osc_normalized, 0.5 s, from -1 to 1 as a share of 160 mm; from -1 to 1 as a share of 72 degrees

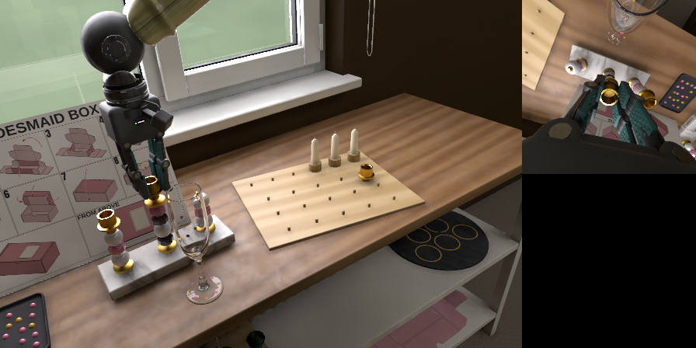R 759 121 940, 0 0 -100, 21 98 0, 24. Camera 207 423 1286, 59 -62 -51, -75 -65 -8

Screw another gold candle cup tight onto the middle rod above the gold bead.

[-0.005, -0.002, -0.019, 0.000, 0.001, -0.128, 0.80]
